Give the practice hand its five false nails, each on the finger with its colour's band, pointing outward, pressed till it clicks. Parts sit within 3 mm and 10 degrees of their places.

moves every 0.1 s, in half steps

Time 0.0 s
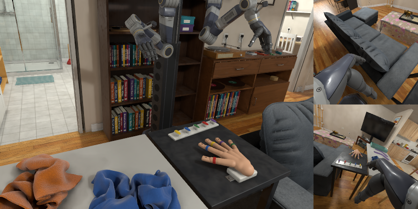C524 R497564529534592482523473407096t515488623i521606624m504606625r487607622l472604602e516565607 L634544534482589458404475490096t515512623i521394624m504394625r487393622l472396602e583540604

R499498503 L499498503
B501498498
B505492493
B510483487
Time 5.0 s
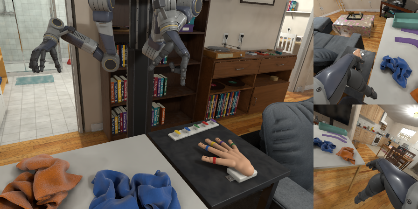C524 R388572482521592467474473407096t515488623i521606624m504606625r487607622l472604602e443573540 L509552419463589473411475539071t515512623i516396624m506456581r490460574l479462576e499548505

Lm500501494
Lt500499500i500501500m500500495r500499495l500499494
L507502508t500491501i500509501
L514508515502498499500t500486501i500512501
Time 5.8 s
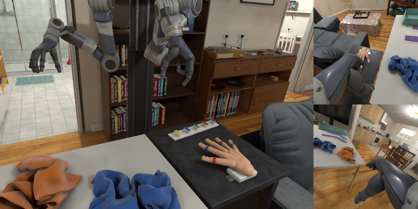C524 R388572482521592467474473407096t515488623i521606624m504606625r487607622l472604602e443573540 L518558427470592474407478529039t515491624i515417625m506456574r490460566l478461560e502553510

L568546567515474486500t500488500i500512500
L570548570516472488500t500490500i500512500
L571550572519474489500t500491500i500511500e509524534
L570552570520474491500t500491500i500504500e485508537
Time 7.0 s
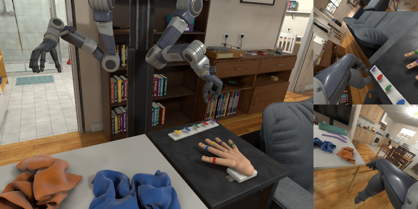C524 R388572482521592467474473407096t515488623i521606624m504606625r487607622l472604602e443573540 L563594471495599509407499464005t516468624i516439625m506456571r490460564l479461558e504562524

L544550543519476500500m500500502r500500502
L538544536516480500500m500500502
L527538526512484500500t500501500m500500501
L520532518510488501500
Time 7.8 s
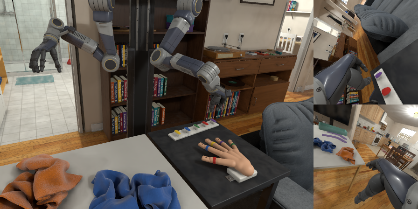C524 R388572482521592467474473407096t515488623i521606624m504606625r487607622l472604602e443573540 L573609481491597524416505446008t515470624i515437625m506457574r490460566l479461560e509563519

L501502502
hold
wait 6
L500500504
hold
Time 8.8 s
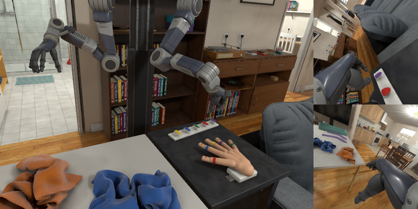C524 R388572482521592467474473407096t515488623i521606624m504606625r487607622l472604602e443573540 L573609481491597524416505446008t515470624i515437625m506457574r490460566l479461560e509563519

hold
L501500502
L501512502
L500526500
L501536502
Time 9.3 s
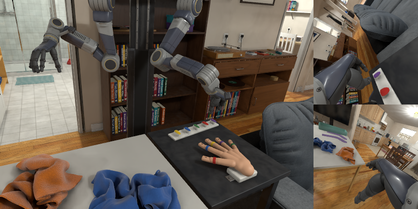C524 R388572482521592467474473407096t515488623i521606624m504606625r487607622l472604602e443573540 L573612481491597524416505447008t515470624i515437625m506457574r490460566l479461560e510563520

L501542502
L501538502
L499530503t500496500i500503500
L499518503i500504500
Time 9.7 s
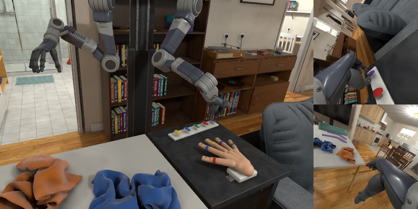C524 R388572482521592467474473407096t515488623i521606624m504606625r487607622l472604602e443573540 L573620481491597524416505447007t515469624i515437625m506457574r490460566l479461560e511564520

L501510502t500496500
Lt500496500i500504500
Lt500501500i500504500
Lt501500500i500501500
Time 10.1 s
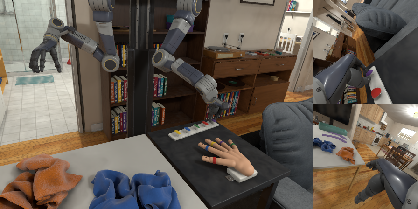C524 R388572482521592467474473407096t515488623i521606624m504606625r487607622l472604602e443573540 L573621481491597524416505446003t514467624i516441626m506457574r490460566l479461560e512564520

Lt501496499i501503499m500500499r500500499l500500499
L501496502t501494499m500500497r500500497l500500497
L501492502i501504499
L501488502i500504499m500500497r500500497l501499498e492494495
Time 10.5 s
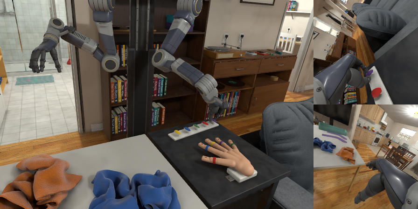C524 R388572482521592467474473407096t515488623i521606624m504606625r487607622l472604602e443573540 L573621481491597524416505446002t515466624i516441626m506456572r490460563l478461557e512564520

L499486503m500500497r500499498l501499498
L499488503r500499498
L501490502
hold
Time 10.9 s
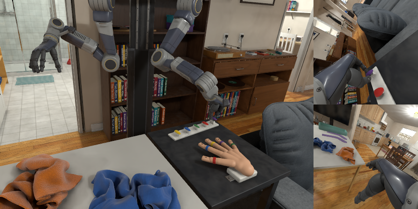C524 R388572482521592467474473407096t515488623i521606624m504606625r487607622l472604602e443573540 L573618481491597524416505447002t515466624i516441626m506456569r490459561l479460555e510564520

hold
hold
Le506504503
Le519512512
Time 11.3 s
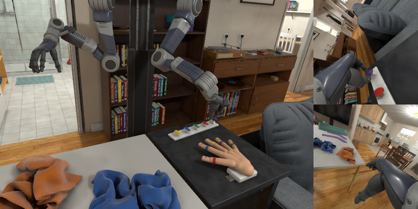C524 R388572482521592467474473407096t515488623i521606624m504606625r487607622l472604602e443573540 L573618481491597524416505446002t515466624i516441626m506456569r490459561l479460555e511564520

Le528518516
Le531518517
Le531516517
L500494500500502500500
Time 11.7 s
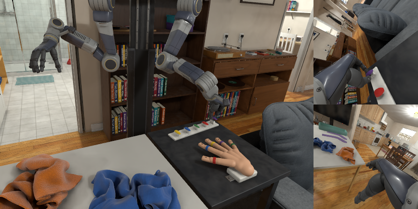C524 R388572482521592467474473407096t515488623i521606624m504606625r487607622l472604602e443573541 L573618481491597524416505446002t515466624i516441626m506456569r490459561l479460555e517568524

L500488500500508500500
L499482494498524501500
L496474486498544501500
L495472473498562501500
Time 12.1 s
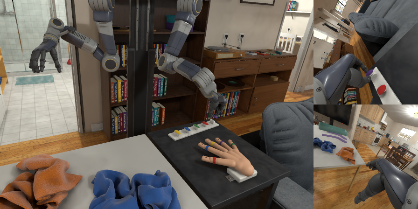C524 R388572482521592467474473407096t515488623i521606624m504606625r487607622l472604602e443573541 L573614479495597524407505463002t515466624i516441626m506456569r490459561l479460555e519570529

L494474462500576500500
L493478453500586500500
L491482450498590501500
L491486450499592503500
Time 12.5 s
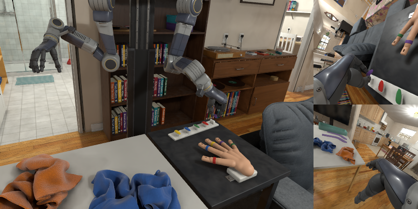C524 R388572482521592467474473407096t515488623i521606624m504606625r487607622l472604602e443573541 L571609469510597523403505525002t515466624i516441626m506456569r490459561l479460555e528573541

L492490451499594503500
L494492455499594503500
L493494457499594503500
L495496461498588501500
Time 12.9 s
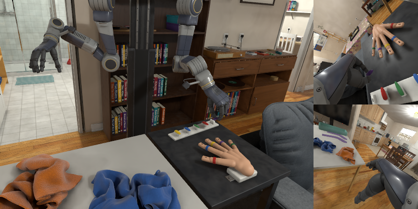C524 R388572482521592467474473407096t515488623i521606624m504606625r487607622l472604602e443573541 L570608458521597512444502583002t515466624i516441626m506456569r490459561l479460555e539574551

L498496466498580501500
L499496470498574501500
L498500473499572503500
L499502475501570502500
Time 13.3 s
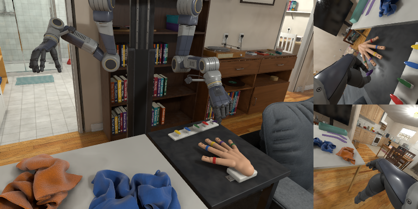C524 R388572482521592467474473407096t515488623i521606624m504606625r487607622l472604602e443573541 L569607451524597499499502600002t515466624i516441626m506456569r490459561l479460555e537574549

L499500475500570500500e466498434
L500500477500574500500e477494418
L503500477500578500500
L500500477500584500500
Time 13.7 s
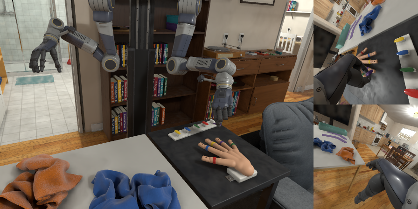C524 R388572482521592467474473407096t515488623i521606624m504606625r487607622l472604602e443573540 L568608444519597487552501586002t515466624i516441626m506456569r490459561l479460555e531573532

L501502478500586500500
L501502483497576499500
L502502487499564498500
L502502492502550499500
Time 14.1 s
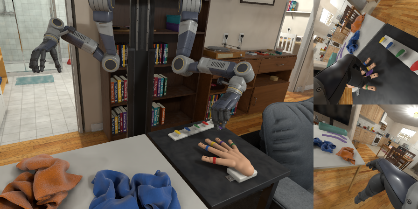C524 R388572482521592467474473407096t515488623i521606624m504606625r487607622l472604602e443573540 L568609440509597478590501544002t515466624i516441626m506456569r490459561l479460555e537567512

L501502495500534500500
L501504497500520500500
L499502498500512500500
hold
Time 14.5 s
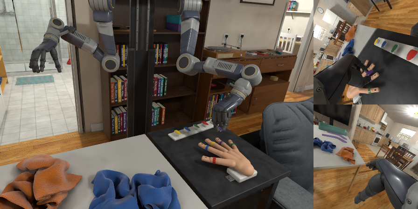C524 R388572482521592467474473407096t515488623i521606624m504606625r487607622l472604602e443573540 L568609438505597477597501526002t515466624i516441626m506456569r490459561l479460555e541564507

L498500501
hold
hold
hold
L501500502
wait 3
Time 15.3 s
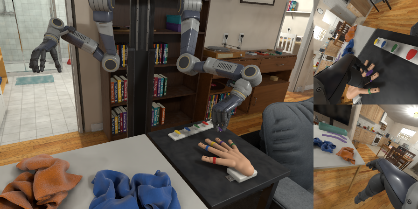C524 R388572482521592467474473407096t515488623i521606624m504606625r487607622l472604602e443573540 L568610438505597477597501526002t515466624i516441626m506456569r490459561l479460555e541564507

L501508502498500501500t499496499m500500499
L501516502
L501524502498500504500
L500526500496500505500
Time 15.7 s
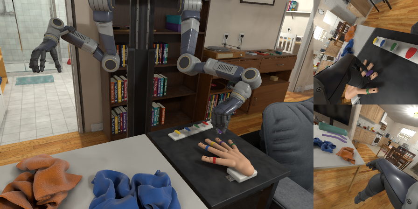C524 R388572482521592467474473407096t515488623i521606624m504606625r487607622l472604602e443573540 L568613438503597476597503525002t514466624i516441626m506456568r490459561l479460555e542564508

L501522502
L501518502
L499512503
L499508503
